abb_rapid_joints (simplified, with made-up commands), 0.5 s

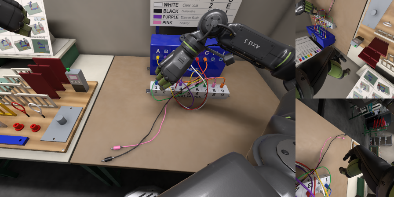R joints 74 75 -58 117 -62 78 94, 392 -252 172, 46 9 -88, -45 88 -15, 15, tips 15 26 124, 16 67 125, 6 44 74, -10 40 66, -22 39 60. L joints 128 21 -125 57 -37 61 60, 664 137 333, 81 2 -59, 38 75 54, 14, tips 15 -26 124, 15 -68 126, 6 -43 74, -10 -40 66, -21 -39 60. Torso joints 389. Base. Head -26 49. Camera 93 -36 505, 59 -29 -75, -44 -90 0
T_ROB_R: MoveAbsJ [74.5,75.4,-58.0,117.0,-62.1,77.5,93.9], v10, fine, tool0;
T_ROB_R: g_MoveTo 14.7;
T_ROB_R: Set_thumb [15.2,25.9,124.2];
T_ROB_R: Set_index [15.7,67.4,125.3];
T_ROB_R: Set_middle [6.4,43.9,74.1];
T_ROB_R: Set_ring [-10.0,39.8,65.7];
T_ROB_R: Set_little [-21.5,38.7,59.7];
T_ROB_L: MoveAbsJ [128.3,21.2,-125.0,56.9,-36.9,60.6,59.5], v10, fine, tool0;
T_ROB_L: g_MoveTo 14.3;
T_ROB_L: Set_thumb [15.1,-26.1,124.2];
T_ROB_L: Set_index [15.2,-67.6,125.5];
T_ROB_L: Set_middle [6.2,-43.2,74.0];
T_ROB_L: Set_ring [-9.5,-40.0,65.8];
T_ROB_L: Set_little [-21.4,-38.8,59.8];
Set_torso [389.4];
Set_base [0.0,0.0,0.0];
Set_head [-25.9,48.8];

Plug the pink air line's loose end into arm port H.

T_ROB_R: MoveAbsJ [77.7,56.0,-62.1,115.9,-60.9,86.2,96.5], v300, fine, tool0;
T_ROB_R: g_MoveTo 14.4;
T_ROB_R: Set_thumb [15.4,25.8,124.2];
T_ROB_R: Set_index [15.6,67.6,125.3];
T_ROB_R: Set_middle [6.3,44.1,73.5];
T_ROB_R: Set_ring [-10.1,39.8,65.7];
T_ROB_R: Set_little [-21.3,38.7,59.7];
T_ROB_L: MoveAbsJ [128.4,21.2,-125.0,56.9,-36.9,60.7,59.5], v10, fine, tool0;
T_ROB_L: g_MoveTo 14.0;
T_ROB_L: Set_thumb [15.9,-25.4,124.4];
T_ROB_L: Set_index [15.1,-67.9,125.3];
T_ROB_L: Set_middle [6.3,-43.2,74.1];
T_ROB_L: Set_ring [-9.6,-40.0,65.7];
T_ROB_L: Set_little [-21.4,-38.8,59.6];
Set_head [-25.8,48.8];
